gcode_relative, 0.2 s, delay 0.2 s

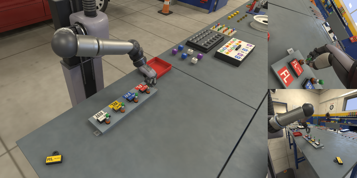R 450 22 930, 0 0 -100, 97 23 0, 5, tips 13 30 104, 20 48 105, 5 48 105, -8 36 48. Base. Camera 852 -548 1524, -49 55 -68, 72 69 4

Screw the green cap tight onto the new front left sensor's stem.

G91 G1 X-0.1 Y0.1 Z-0.3 A0.1 B0.0 C-7.9 S0.0
